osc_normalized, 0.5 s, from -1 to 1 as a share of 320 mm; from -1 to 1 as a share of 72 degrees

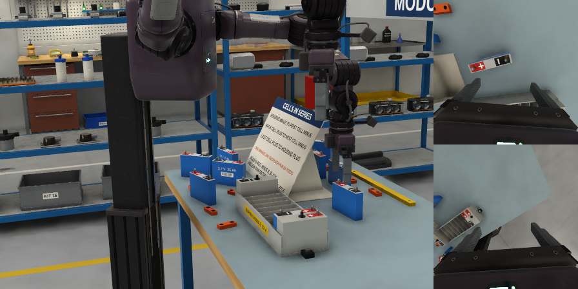R 454 -381 416, 0 0 -100, 0 -100 0, 110. L 488 80 144, 0 0 -100, 27 -96 0, 110. Base. Camera 508 -1556 638, -22 95 -24, 98 22 -3

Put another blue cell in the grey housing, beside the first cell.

[0.001, 0.001, 0.000, 0.000, 0.000, 0.000, -1.00, 0.050, 0.155, 0.000, 0.000, -0.003, 0.249, -1.00, 0.000, 0.000, 0.000]
